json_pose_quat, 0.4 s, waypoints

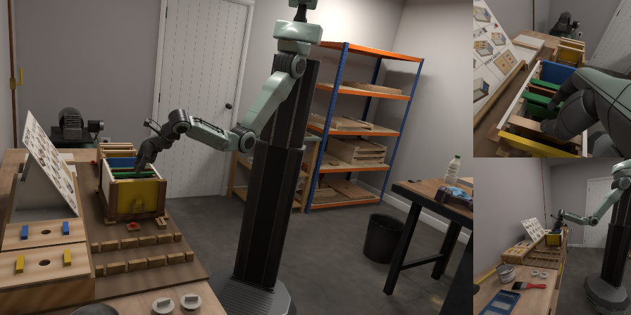R 579 -418 205, 35 -25 -90, -74 -67 -10, 13, tips 21 33 149, 22 77 150, 8 53 79, -13 51 70. Base. Camera 1653 257 679, -92 -25 -29, -31 94 15
{"arm": {"position": [0.579, -0.418, 0.205], "rotation": [0.041, 0.888, -0.406, 0.214], "gripper": 0.013, "thumb": [0.021, 0.033, 0.149], "index": [0.022, 0.077, 0.150], "middle": [0.008, 0.053, 0.079], "ring": [-0.013, 0.051, 0.070]}, "base": [0.000, 0.000, 0.000]}

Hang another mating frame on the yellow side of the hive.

{"arm": {"position": [0.475, -0.516, 0.216], "rotation": [0.056, 0.888, -0.405, 0.211], "gripper": 0.011, "thumb": [0.020, 0.035, 0.149], "index": [0.021, 0.077, 0.150], "middle": [0.008, 0.053, 0.088], "ring": [-0.013, 0.048, 0.079]}}
